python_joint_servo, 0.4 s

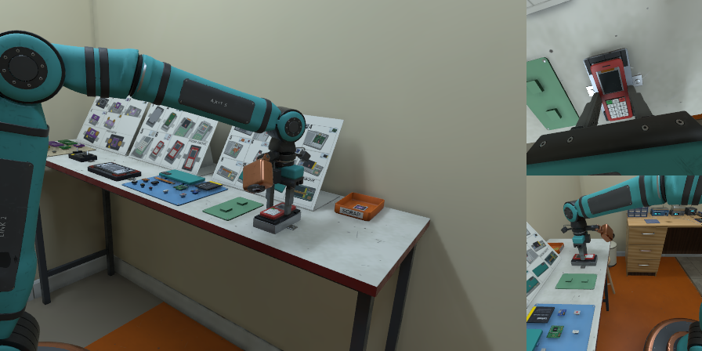R joints -11 6 100 0 74 152, 701 125 46, 0 0 -100, 63 -78 0, 47. Base. Camera 411 -744 392, 26 93 -27, 97 -25 6
arm.servo_j([-0.192, 0.111, 1.737, 0.001, 1.292, 2.652])
arm.gripper.move(0.047)
base.move(0.000, 0.000, 0.000)

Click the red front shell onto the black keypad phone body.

arm.servo_j([-0.193, 0.111, 1.737, 0.001, 1.294, 2.653])
arm.gripper.move(0.062)
